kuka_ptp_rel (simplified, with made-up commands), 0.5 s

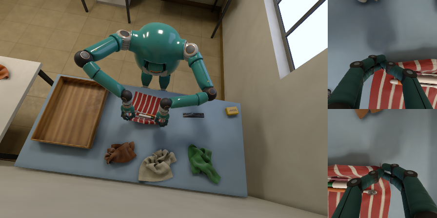R joints 125 59 -107 109 -96 59 -11, 538 -130 62, 28 1 -96, 1 -100 -1, 0, tips 0 -4 142, 12 7 145, -12 5 145. L joints 95 53 -66 105 -111 86 -19, 550 108 61, 29 -1 -96, -3 -100 0, 0, tips 0 3 142, 12 -1 144, -12 -8 146. Torso joints 412. Base. Camera 864 63 1117, -38 5 -92, -12 99 10

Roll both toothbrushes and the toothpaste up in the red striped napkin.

R: PTP_REL {A1 0.72, A2 1.41, A3 -3.15, A4 17.16, A5 -24.00, A6 3.48, A7 27.49}
L: PTP_REL {A1 -3.17, A2 3.12, A3 -2.96, A4 17.48, A5 -16.28, A6 0.91, A7 12.82}
L: SET_middle({middle_x 0.0, middle_y 1.2, middle_z 0.3})
